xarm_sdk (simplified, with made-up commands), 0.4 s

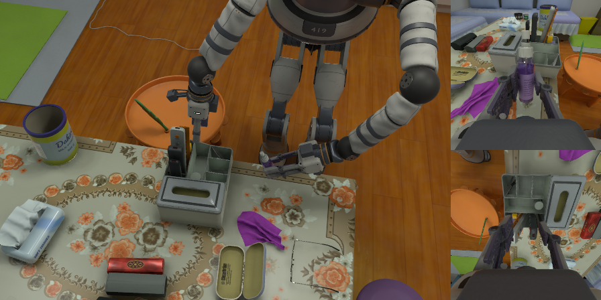R 398 -290 677, -2 -9 -100, 100 7 -3, 50. L 400 -76 558, 20 -91 -36, -98 -21 0, 28. Camera 1193 -57 1654, -60 -12 -79, -19 98 0
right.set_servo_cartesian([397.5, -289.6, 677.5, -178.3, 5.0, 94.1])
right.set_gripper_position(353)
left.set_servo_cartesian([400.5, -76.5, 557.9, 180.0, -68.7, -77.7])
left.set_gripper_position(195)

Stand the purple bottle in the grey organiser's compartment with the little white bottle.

right.set_servo_cartesian([402.6, -177.3, 664.0, -176.1, -2.9, 89.7])
left.set_gripper_position(0)
